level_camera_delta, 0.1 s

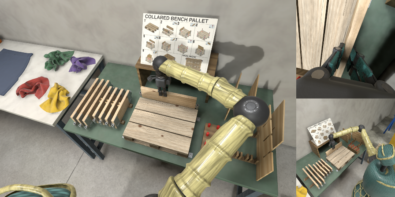R 0 882 709, 2 100 -3, 34 2 94, 18. Base. Camera 1062, -9 79 60, 99 11 0

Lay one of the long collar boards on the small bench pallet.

R497501493499499499483 B500500500
